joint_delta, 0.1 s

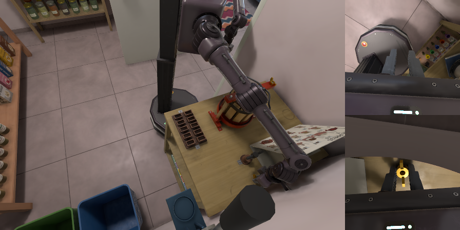R joints 76 50 -128 20 -59 40 123, 463 -663 774, 0 0 -100, -74 -67 0, 22. L joints 89 58 -126 131 -60 -24 -143, 279 212 773, 0 0 -100, 86 -50 0, 22. Torso joints 702. Base. Camera -8 -835 1618, -1 48 -87, 99 14 6

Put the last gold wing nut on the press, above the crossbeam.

R495494491491506513505478 L500499501500499501501500 B500500500
